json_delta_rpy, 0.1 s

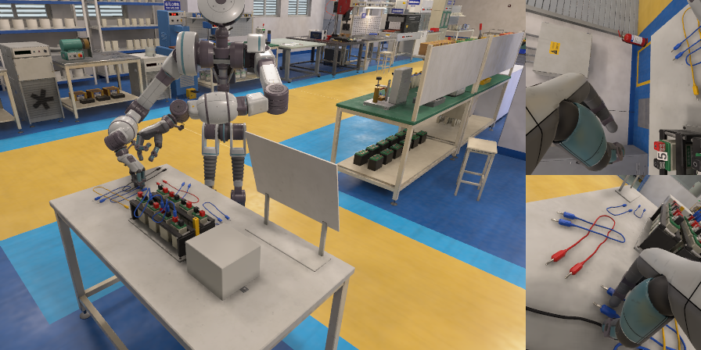R 449 -407 21, 2 2 -100, 63 78 3, 10, tips 21 37 153, 24 79 155, 8 54 93. L 682 -277 282, 67 -7 -74, 0 100 -8, 8, tips 21 -38 153, 23 -79 155, 9 -54 93. Base. Camera 2136 180 920, -90 3 -44, 2 100 3

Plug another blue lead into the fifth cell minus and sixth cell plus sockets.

{"right": {"grip": 0.09}}
